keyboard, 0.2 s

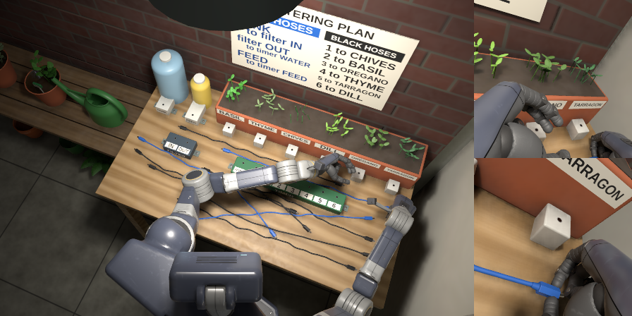R 541 1527 494, 0 100 1, 59 -1 81, 2, tips 18 34 105, 19 58 106, 7 43 70, -10 40 62, -21 39 56. L 353 1352 562, 78 52 -36, -41 -2 -91, 28, tips 15 -26 125, 24 -68 126, 6 -68 125, -10 -40 66, -21 -39 60. Base. Camera 2372, -1 91 42, 100 2 0

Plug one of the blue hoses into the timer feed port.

R> r2 w1 x1 index 0 -2 1 middle 0 0 -1 ring 0 0 -1 little -1 -1 -1
